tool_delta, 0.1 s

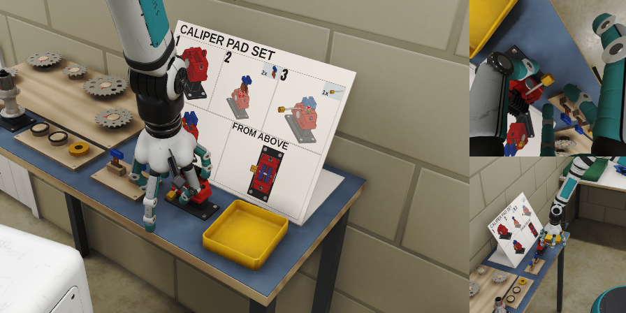R -102 588 741, 1 99 16, -81 -8 58, 59, tips 0 -31 147, 82 -27 147, 18 25 147, -29 41 151, -71 -23 147. Base. Camera 662, 1 57 82, 100 -3 0

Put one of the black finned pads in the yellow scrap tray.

R497500499501501503506t500500500i501500500m499500499r493509499l501500500
